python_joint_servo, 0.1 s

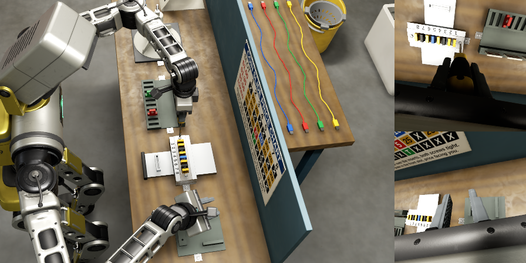R joints 82 82 -88 122 -112 38 -137, 484 -277 1018, 68 33 -65, 21 -94 -26, 30. L joints 94 21 -88 91 -86 94 -115, 450 46 1022, 0 0 -100, 10 100 0, 33. Torso joints 434. Base. Camera 269 -711 2166, 16 51 -85, 98 -18 8
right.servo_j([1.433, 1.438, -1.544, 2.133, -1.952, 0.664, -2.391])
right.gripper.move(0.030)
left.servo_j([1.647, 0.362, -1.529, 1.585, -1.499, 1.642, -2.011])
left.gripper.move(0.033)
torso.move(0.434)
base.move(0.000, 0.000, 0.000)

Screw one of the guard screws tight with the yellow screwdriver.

right.servo_j([1.422, 1.436, -1.552, 2.130, -1.969, 0.650, -2.383])
left.servo_j([1.645, 0.359, -1.544, 1.580, -1.499, 1.627, -1.508])
left.gripper.move(0.000)
torso.move(0.439)
